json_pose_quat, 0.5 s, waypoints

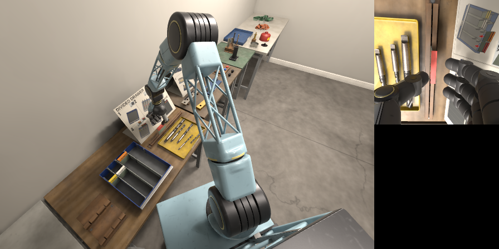R 731 99 120, 3 2 -100, 81 59 3, 27, tips 0 -26 176, 30 24 178, 0 24 178, -30 24 178. Camera 11 176 942, 59 -23 -78, -36 -93 0
{"arm": {"position": [0.731, 0.099, 0.120], "rotation": [0.006, 0.451, 0.892, 0.016], "gripper": 0.027, "thumb": [0.000, -0.026, 0.176], "index": [0.030, 0.024, 0.178], "middle": [0.000, 0.024, 0.178], "ring": [-0.030, 0.024, 0.178]}}

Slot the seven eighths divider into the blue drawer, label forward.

{"arm": {"position": [0.722, 0.098, 0.072], "rotation": [0.011, 0.452, 0.892, 0.021], "thumb": [0.000, -0.027, 0.175]}}
